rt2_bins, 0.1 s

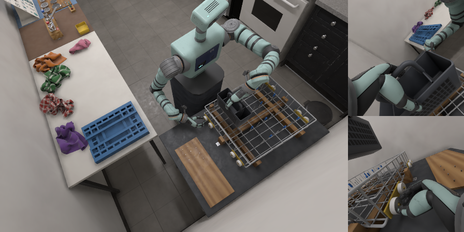R 323 -225 915, 19 91 -36, 96 -25 -13, 14, tips 11 26 104, 21 52 106, 5 53 105. L 439 -121 1170, 0 1 -100, 11 99 1, 70, tips 13 2 104, 20 -81 105, 5 -81 106. Base. Camera 714 -621 2101, -41 20 -89, 60 79 -10

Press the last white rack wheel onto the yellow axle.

0 128 123 128 128 128 128 139 129 123 128 128 132 127 128 133 128 128 127 123 128 128 128 80 128 128 128 128 128 128 128 128 128 128 128 128
